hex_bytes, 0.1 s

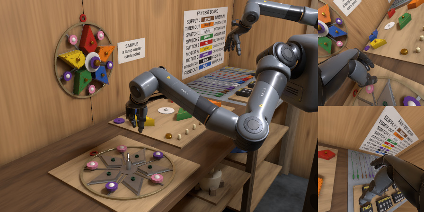R 383 302 1568, 0 100 0, -30 0 95, 96, tips 17 -13 122, 29 106 123, 6 107 125, -18 107 121. L -75 480 1031, -2 100 3, 34 4 -94, 26, tips 17 -26 124, 25 -68 124, 6 -69 124, -13 -40 66. Base. Camera 586, 0 36 93, 100 0 0

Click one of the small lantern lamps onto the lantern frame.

8008008008008008000008008008008008008008008008008008008009177D47FB82480988FC99800800800800800800800800800800800800800800800
